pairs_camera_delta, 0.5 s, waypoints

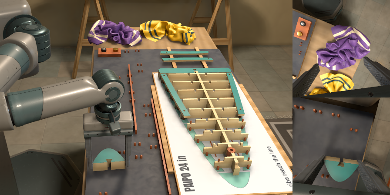R -107 187 972, -4 83 56, -99 5 -15, 93. L -154 -520 1674, -4 83 56, -58 -48 66, 128. Base. Camera 1620, 4 -83 -56

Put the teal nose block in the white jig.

R: position x=+30 y=-57 z=-40 rotation rx=+0.5 ry=-10.4 rz=-7.1 grip=-10 | L: position x=+0 y=+0 z=+0 | base forward=+0 left=+0 turn_left=+0.0
